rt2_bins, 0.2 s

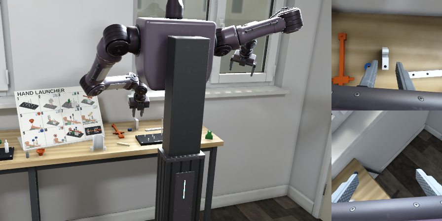R 376 -548 380, 51 -23 -83, -62 -77 -17, 110. L 550 2 99, 46 -5 -88, -6 -100 3, 34. Base. Camera -1239 487 709, 90 -33 -30, -33 -94 5

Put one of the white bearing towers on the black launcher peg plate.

0 128 128 128 128 128 128 0 131 127 126 131 128 136 176 128 128 128
